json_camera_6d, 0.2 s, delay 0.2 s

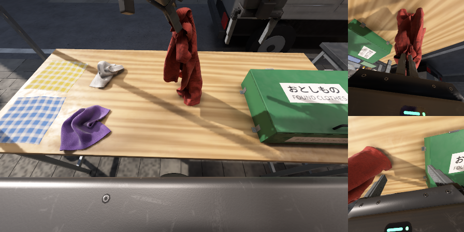R 247 -266 449, 0 53 85, 100 0 0, 110. L 6 -261 375, 42 23 88, -56 -70 45, 5. Base. Head 0 58. Camera 1315, 0 -53 -85
{"right": {"position": [0.247, -0.266, 0.449], "rotation": [-0.001, -0.848, 0.530, 1.000, 0.000, 0.001], "gripper": 0.110}, "left": {"position": [0.006, -0.261, 0.375], "rotation": [-0.715, 0.680, 0.164, -0.558, -0.696, 0.452], "gripper": 0.005}, "base": [0.000, 0.000, 0.000], "head": [-0.001, 1.012]}

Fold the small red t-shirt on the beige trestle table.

{"right": {"position": [0.247, -0.266, 0.449], "rotation": [-0.001, -0.848, 0.530, 1.000, -0.001, 0.001], "gripper": 0.110}, "left": {"position": [0.001, -0.308, 0.302], "rotation": [-0.670, 0.688, 0.279, -0.536, -0.709, 0.459], "gripper": 0.000}, "base": [0.000, 0.000, 0.000], "head": [-0.001, 1.012]}
